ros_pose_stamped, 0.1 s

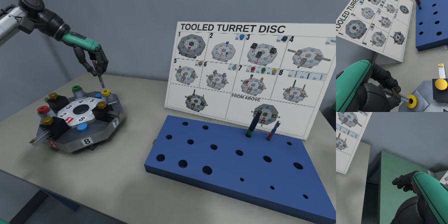R 373 -401 306, 0 1 -100, 90 -43 0, 96, tips 15 -12 123, 21 106 124, 4 106 125, -13 107 122, -28 104 102. L 541 424 178, 2 -1 -100, -49 87 -2, 3, tips 16 -36 124, 24 -52 125, 6 -57 125, -10 -42 57, -22 -41 52. Base. Head 17 32. Camera 152 27 388, 72 25 -64, 29 -96 -4
right_pose: {position: {x: 0.3728, y: -0.4006, z: 0.3060}, orientation: {x: -0.844, y: -0.536, z: -0.001, w: 0.004}}
right_gripper: {position: 0.0960}
right_thumb: {thumb_x: 0.0150, thumb_y: -0.0120, thumb_z: 0.1231}
right_index: {index_x: 0.0211, index_y: 0.1056, index_z: 0.1242}
right_middle: {middle_x: 0.0040, middle_y: 0.1063, middle_z: 0.1253}
right_ring: {ring_x: -0.0125, ring_y: 0.1067, ring_z: 0.1216}
right_little: {little_x: -0.0281, little_y: 0.1044, little_z: 0.1022}
left_pose: {position: {x: 0.5415, y: 0.4242, z: 0.1778}, orientation: {x: -0.254, y: 0.967, z: -0.009, w: 0.008}}
left_gripper: {position: 0.0028}
left_thumb: {thumb_x: 0.0161, thumb_y: -0.0365, thumb_z: 0.1241}
left_index: {index_x: 0.0240, index_y: -0.0521, index_z: 0.1250}
left_middle: {middle_x: 0.0060, middle_y: -0.0566, middle_z: 0.1253}
left_ring: {ring_x: -0.0104, ring_y: -0.0424, ring_z: 0.0572}
left_little: {little_x: -0.0218, little_y: -0.0412, little_z: 0.0520}
base: {forward: 0.0000, left: 0.0000, turn_left: 0.000}
head: {pan: 0.300, tilt: 0.555}

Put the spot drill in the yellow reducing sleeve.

right_pose: {position: {x: 0.3725, y: -0.4008, z: 0.3060}, orientation: {x: -0.844, y: -0.536, z: -0.002, w: 0.004}}
left_pose: {position: {x: 0.5404, y: 0.4227, z: 0.1729}, orientation: {x: -0.254, y: 0.967, z: -0.003, w: 0.014}}
left_gripper: {position: 0.0000}
left_thumb: {thumb_x: 0.0156, thumb_y: -0.0422, thumb_z: 0.1223}
left_index: {index_x: 0.0237, index_y: -0.0511, index_z: 0.1247}
left_middle: {middle_x: 0.0061, middle_y: -0.0514, middle_z: 0.1230}
left_ring: {ring_x: -0.0105, ring_y: -0.0426, ring_z: 0.0569}
left_little: {little_x: -0.0212, little_y: -0.0408, little_z: 0.0527}
